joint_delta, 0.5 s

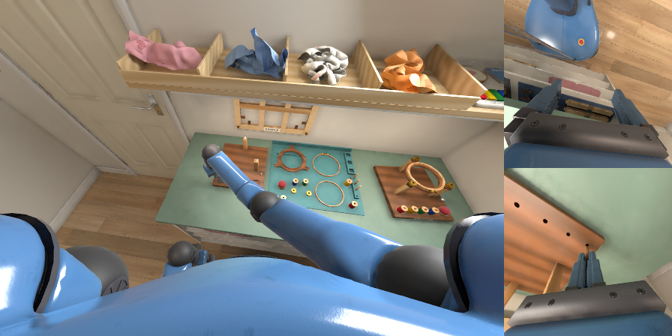R joints -41 41 48 -1 -80 4, 554 186 907, 14 10 -99, -59 81 0, 7. L joints -3 -46 136 0 -90 3, 161 212 877, 0 0 -100, 0 100 0, 94. Torso joints 752. Base. Camera 100 0 1665, 55 0 -84, 0 -100 0

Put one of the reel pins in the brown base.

R500507467500527500494 B500500500
